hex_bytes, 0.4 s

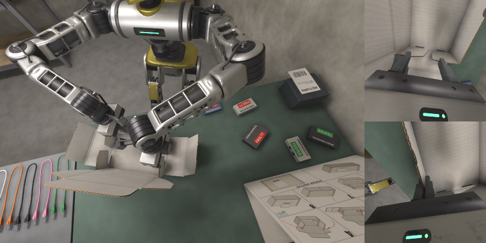R -273 598 232, 21 98 -4, -17 -1 -99, 3. L -120 548 122, -1 100 -3, 18 3 98, 70. Base. Camera 641, -7 91 40, 100 8 0

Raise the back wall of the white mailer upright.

800800800800800800FFB7F98358008067FC7D95C7800800800
